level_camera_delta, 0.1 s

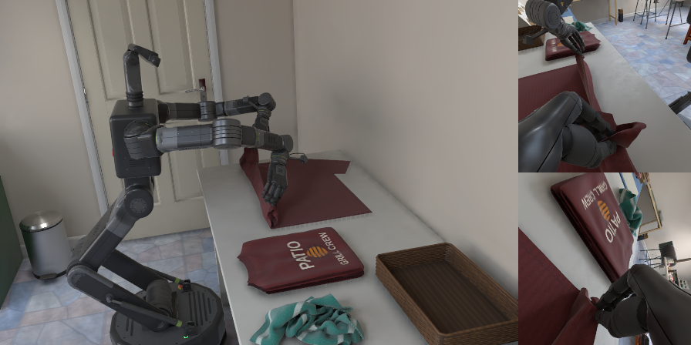R 0 778 1615, -41 91 -8, 19 0 -98, 0, tips 14 41 124, 19 53 126, 5 46 123, -12 47 122, -27 49 110. L -87 705 2064, -49 87 -9, -19 0 98, 2, tips 15 -35 125, 21 -52 126, 3 -52 126, -13 -48 122, -28 -49 110. Base. Camera 1667, -2 38 93, 100 7 0

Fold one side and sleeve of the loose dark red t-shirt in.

R497500499t505529485i501480491m500496498r500501500l500500500 L498499500500500500498t504467484i498520491m502509496r500501500l501499500 B501500500
